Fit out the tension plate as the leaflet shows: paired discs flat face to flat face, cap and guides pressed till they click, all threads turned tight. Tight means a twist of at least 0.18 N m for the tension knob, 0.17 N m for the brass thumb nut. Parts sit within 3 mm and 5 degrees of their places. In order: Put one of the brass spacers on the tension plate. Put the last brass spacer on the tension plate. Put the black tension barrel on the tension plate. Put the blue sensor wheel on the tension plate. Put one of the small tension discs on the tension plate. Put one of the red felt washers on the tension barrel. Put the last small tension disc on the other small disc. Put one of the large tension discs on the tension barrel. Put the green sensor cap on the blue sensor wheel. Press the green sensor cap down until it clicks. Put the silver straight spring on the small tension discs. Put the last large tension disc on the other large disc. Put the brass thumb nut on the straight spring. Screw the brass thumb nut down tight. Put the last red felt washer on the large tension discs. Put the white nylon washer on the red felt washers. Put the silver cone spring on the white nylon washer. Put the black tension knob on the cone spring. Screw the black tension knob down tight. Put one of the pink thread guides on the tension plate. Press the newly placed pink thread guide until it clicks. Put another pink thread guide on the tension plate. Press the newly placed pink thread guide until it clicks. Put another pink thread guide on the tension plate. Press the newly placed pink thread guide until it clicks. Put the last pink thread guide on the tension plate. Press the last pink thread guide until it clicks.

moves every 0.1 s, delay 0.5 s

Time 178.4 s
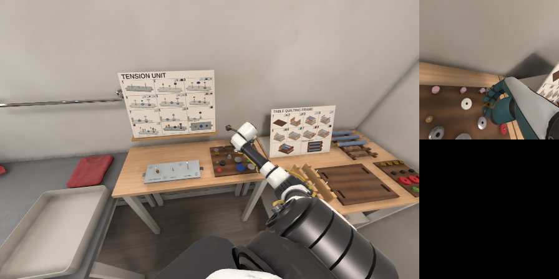C542 R548652400500600500538500593007t516537624i523558625m506559625r490542556l478542551e568613302 E463541

R466502479500481500500
R468500478500481500500t498512496i499493498
R469498477500481501500
R471495476500481501500
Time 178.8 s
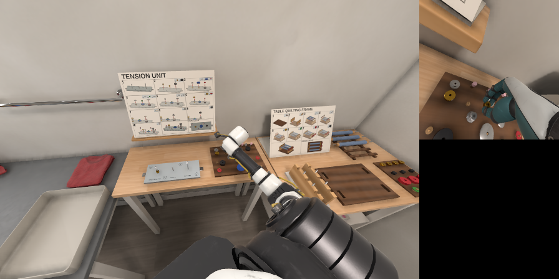C542 R530654394501600500510500599007t516537625i523558625m506559625r490543556l478542551e563619298 E463541

R471493475500481500500t499510496i499495498m500495498
R470489475500481500500t499511496m500494498
R468486476499481500500
R464484477499481501500
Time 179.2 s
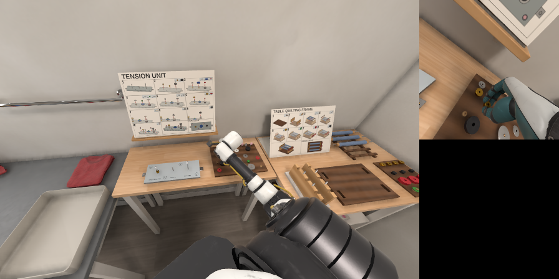C542 R516655386501600500481500598007t515537625i524558625m506559625r490543556l478542551e560623293 E463541

R459482479500481501500
R454481483500482500500t499508498i499496499m500495498
R450482487500483500500t499509497
R447484491500484500500t499508498
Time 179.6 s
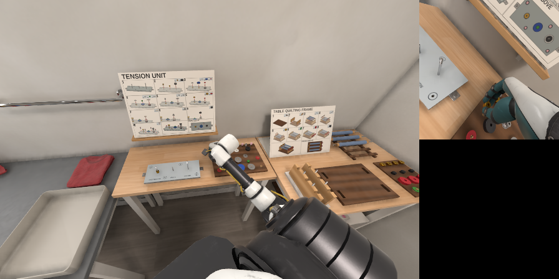C542 R503652375501600500454500589007t515537624i524558625m506559625r490543556l478542551e556626290 E463541

R446488494499485500500t500508497
R446494496499485500500
R447502497500484500500
R454516498501483501500
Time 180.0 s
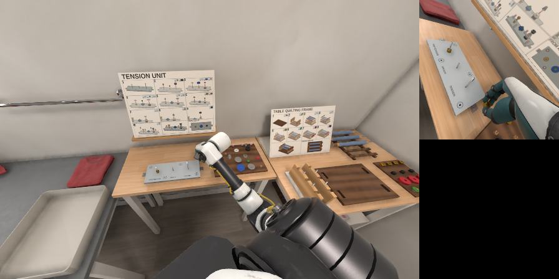C542 R485645367500600500432500573007t514536625i524558625m506559626r490543556l478542551e537630290 E463541

R464527499501484501500
R480528499500488501500t500510497i499495498m500494497
R493520500500493500500t500512496
R500511499i499494498m500493497
